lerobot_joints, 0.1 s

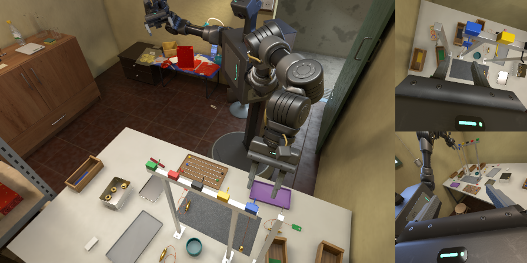R joints 90 44 -37 100 -63 45 -84, 470 -142 476, -11 97 -23, 99 8 -13, 110. L joints 154 25 92 68 56 39 21, 354 803 424, 33 38 -87, 75 -66 0, 50. Torso joints 619. Base. Camera 561 1056 945, -14 -68 -72, -97 25 -5
{"right_j1.pos": 90.3, "right_j2.pos": 44.2, "right_j3.pos": -37.0, "right_j4.pos": 100.1, "right_j5.pos": -63.1, "right_j6.pos": 45.1, "right_j7.pos": -83.9, "right_grip.pos": 100, "left_j1.pos": 154.5, "left_j2.pos": 25.3, "left_j3.pos": 91.9, "left_j4.pos": 67.9, "left_j5.pos": 56.4, "left_j6.pos": 38.7, "left_j7.pos": 21.1, "left_grip.pos": 45, "t1.pos": 618.9, "forward.pos": 0.0, "left.pos": 0.0, "turn_left.pos": 0.0}

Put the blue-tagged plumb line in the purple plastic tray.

{"right_j1.pos": 90.3, "right_j2.pos": 44.1, "right_j3.pos": -37.0, "right_j4.pos": 100.1, "right_j5.pos": -63.1, "right_j6.pos": 45.1, "right_j7.pos": -83.8, "right_grip.pos": 100, "left_j1.pos": 154.2, "left_j2.pos": 25.7, "left_j3.pos": 92.3, "left_j4.pos": 67.4, "left_j5.pos": 56.2, "left_j6.pos": 38.5, "left_j7.pos": 21.3, "left_grip.pos": 45, "t1.pos": 618.9, "forward.pos": 0.2, "left.pos": 0.0, "turn_left.pos": 0.0}
